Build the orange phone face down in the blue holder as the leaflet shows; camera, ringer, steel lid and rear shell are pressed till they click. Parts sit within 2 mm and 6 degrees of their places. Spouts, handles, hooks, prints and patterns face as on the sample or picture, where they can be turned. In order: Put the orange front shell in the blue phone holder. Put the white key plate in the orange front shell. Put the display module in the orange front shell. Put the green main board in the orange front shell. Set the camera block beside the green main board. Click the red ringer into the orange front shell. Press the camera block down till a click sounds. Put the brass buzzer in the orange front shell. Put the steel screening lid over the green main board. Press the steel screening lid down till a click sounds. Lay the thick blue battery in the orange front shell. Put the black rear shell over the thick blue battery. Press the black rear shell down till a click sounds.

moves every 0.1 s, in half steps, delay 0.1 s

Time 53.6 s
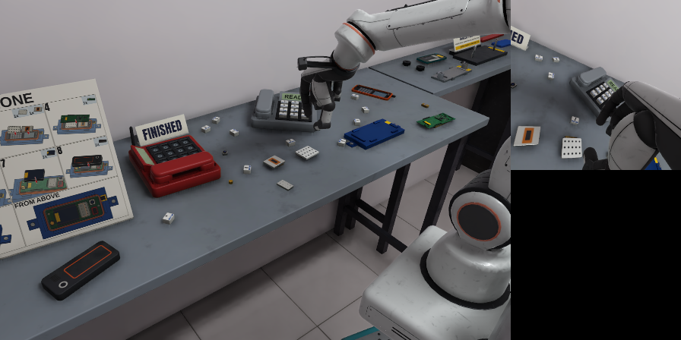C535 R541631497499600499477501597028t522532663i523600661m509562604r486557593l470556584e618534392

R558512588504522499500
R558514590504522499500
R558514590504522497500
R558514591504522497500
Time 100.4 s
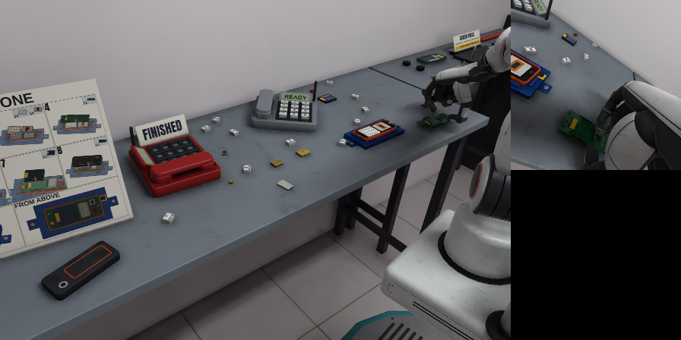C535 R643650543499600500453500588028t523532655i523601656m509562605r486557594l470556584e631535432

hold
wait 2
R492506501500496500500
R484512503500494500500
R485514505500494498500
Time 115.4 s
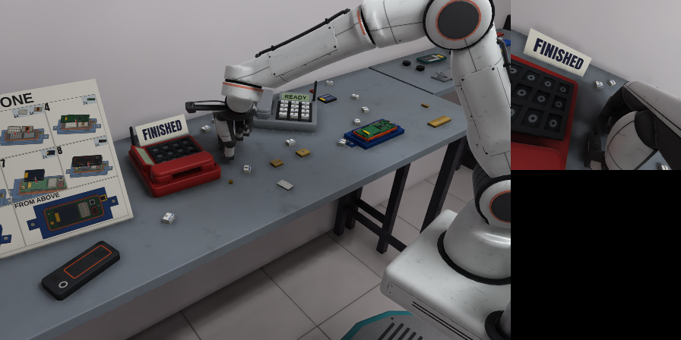C535 R484656493500600500480500598000t524552655i526580658m509562606r486557594l470556585e583545431

Rt501502498i501497497m500500496r500500497l501500497
Ri501497497m500499495r500500496l501500496
Rt501505498i501495498m500500495r500500496l501501496
Rt501506498m500500495r500500496l501501496
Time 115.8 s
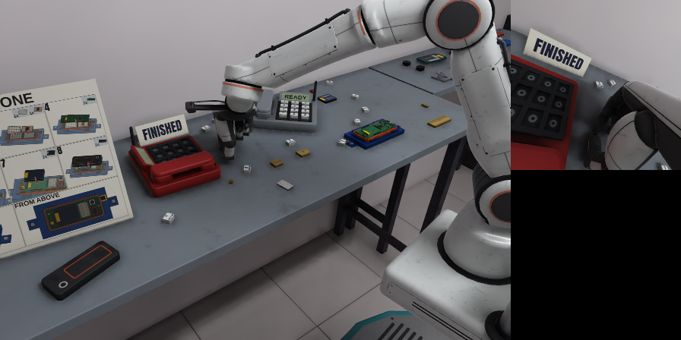C535 R484656493500600500480500598000t524551655i526579656m509561601r486557590l470556581e583545431

Rt501507498i501494498m500500496r500500496l501501497
Rt501507497i501494497m500500496r500501496l500501497
R504498499m500500496r500501496l500501497
R504486499m500500496r500501496l500501497
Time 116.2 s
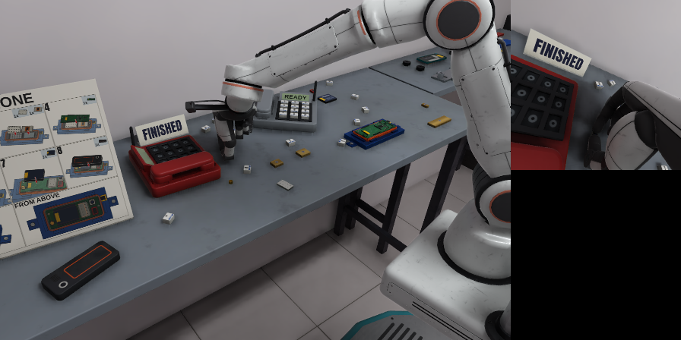C535 R484656493500600500480500598000t525551655i526579657m509562595r486558585l470558577e583545431

R506474501500502500500m500500496r499501496l500501497
R524466508500508500500
R549470516500514500500m500501497r499502498l500501498
R573478526500520500500
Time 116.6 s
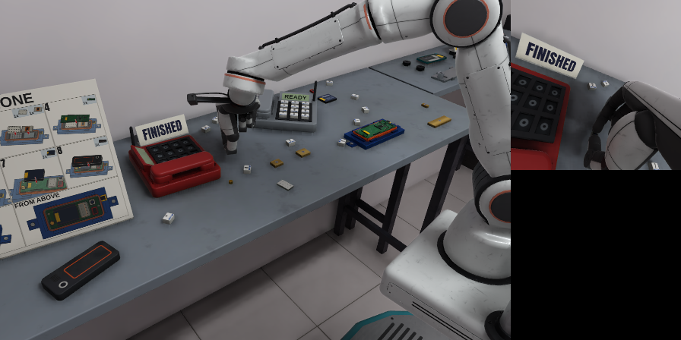C535 R487651494500600500484500599000t525551655i526579657m509562591r486558581l469559574e585544430

R591490531500526500500m500502498r500502498
R595496532500530500500
R597496532500530498500
R595494534500528498500
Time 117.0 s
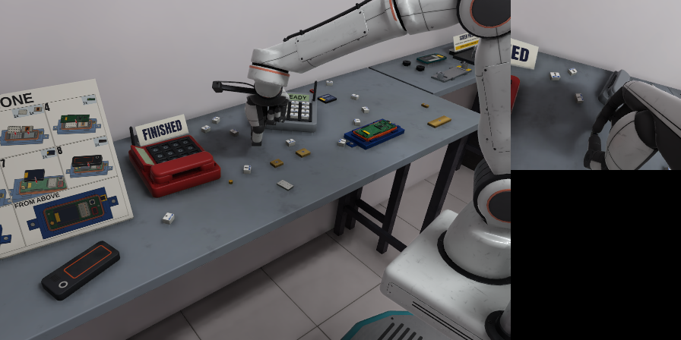C535 R509649501499600500507500600000t525551655i526579657m509564589r486560579l469559572e597539429

R597494534500530498500
R599494534500530498500
R597496534500530498500
R595496534501530496500
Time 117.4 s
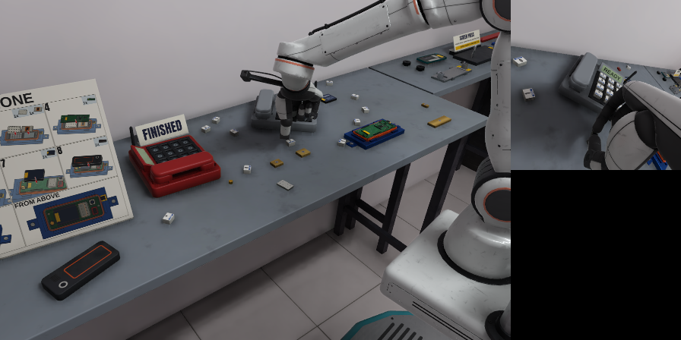C535 R530648509499600499529501596000t525551655i526579657m509564589r486560579l469559572e605536428

R597496534501530496500
R597494534500530498500
R599494534500530498500
R597494534502530498500
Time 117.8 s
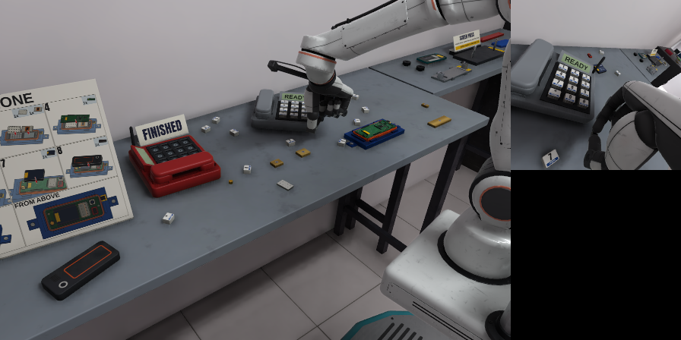C535 R551647516499600499549501587000t525551655i526579657m509564589r486560579l469559572e612535427

R597496534502530498500
R597496534502530498500
R597496534499530496500
R597494534499530496500
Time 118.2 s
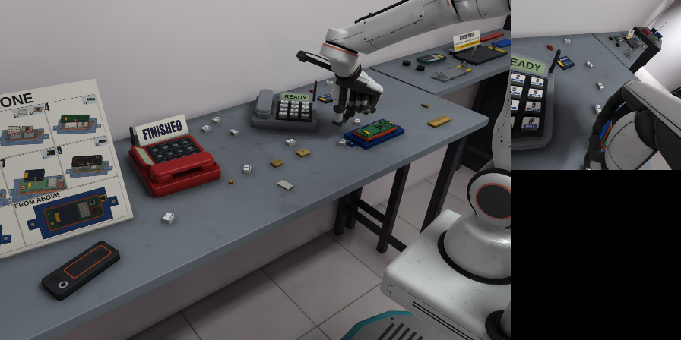C535 R569646522499600500565501576000t525551655i526579657m509564589r486560579l469559572e615535426

R595494534502530498500
R591496531502528498500
R582498529501524496500
R563502522501518496500
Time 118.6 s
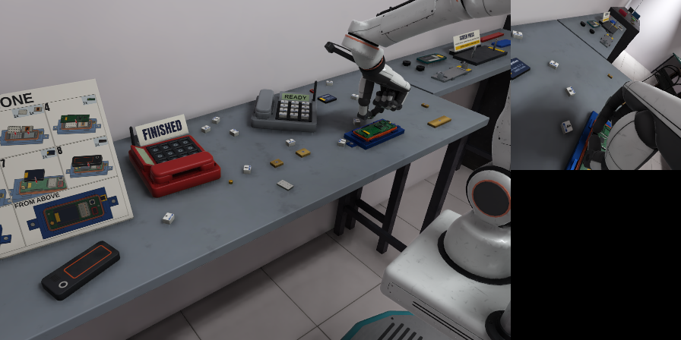C535 R591645530499600500581501559000t525551655i526579657m509564589r486560579l469559572e617535428

R543508515502514498500
R522506508
hold
hold
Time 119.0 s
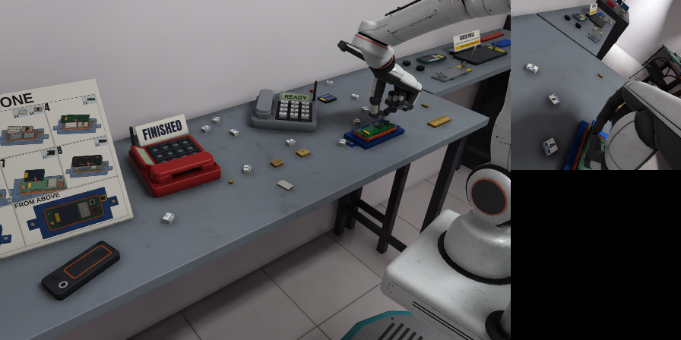C535 R597646532499600500585500553000t525551655i526579657m509564589r486560579l469559572e617535429

R500500498500500498500
hold
hold
R502502500
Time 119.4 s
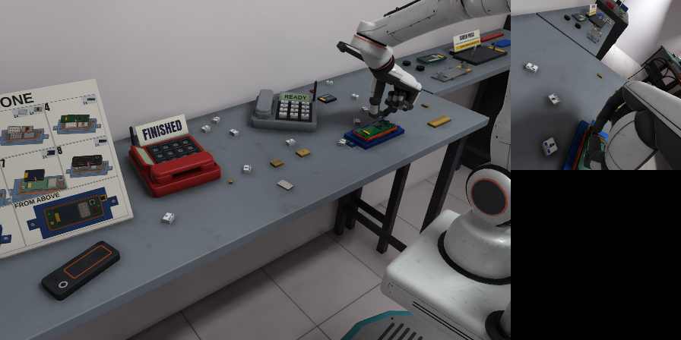C535 R597646532500600500585500553000t525551655i526579657m509564589r486560579l469559572e617535430

R502506498
R501508496
R501508496
R502508498
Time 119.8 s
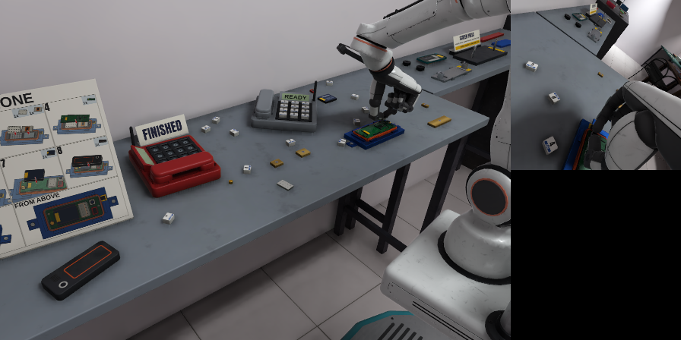C535 R597648532500600500584500554000t525551655i526579657m509564589r486560579l469559572e617535430

R502508498
R500508498
R500508500
R500508500
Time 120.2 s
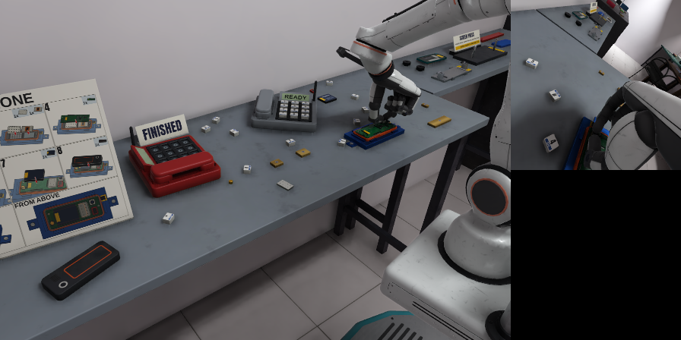C535 R597650531500600500585500553000t524551655i526579657m509564589r486560579l469559572e616535431

R500498500
hold
R502500500
hold
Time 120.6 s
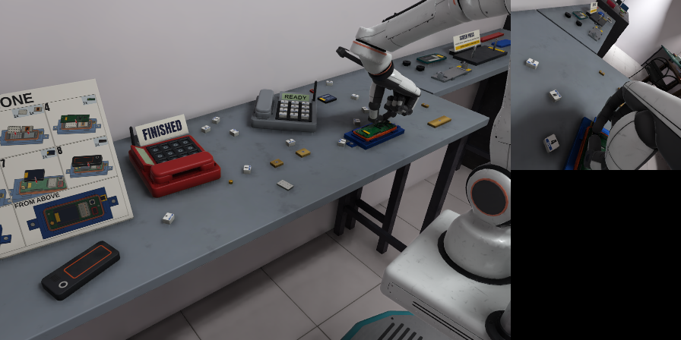C535 R597650531500600500585500553000t524551655i526579657m509564589r486560579l469559572e616535431

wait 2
R500500500
R500500502t500506497i500496498
Rt500502499i500498499
Rt500499500i500501500
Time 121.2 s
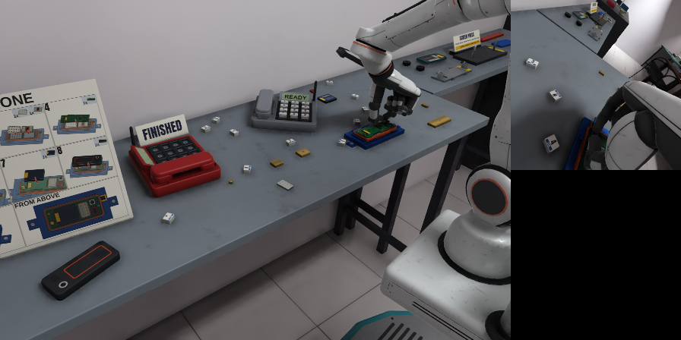C535 R597650532500600500585500553000t524551655i526579657m509564589r486560579l469559572e616535431

Rt500498500
Rt500497500i500503500
Ri500504500m500500501r500500501l500500501
Rt500497500i499506500m500499507r500496504l500500504
